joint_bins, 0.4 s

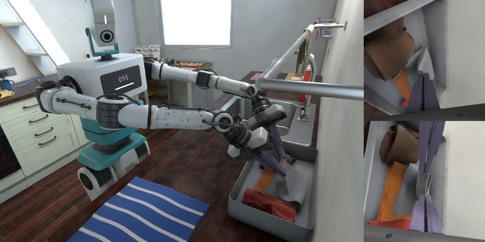R joints 90 2 -105 42 85 -35 -46, 769 26 992, 65 32 -69, 73 -4 68, 3. L joints 76 25 -71 52 -85 46 -90, 753 104 1000, 54 -55 -64, 74 -4 67, 2. Torso joints 397. Base. Camera 823 -566 1444, -52 73 -44, 83 55 -6

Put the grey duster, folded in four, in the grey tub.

122 122 130 118 131 122 129 1 125 123 129 116 134 136 115 0 128 128 128 128
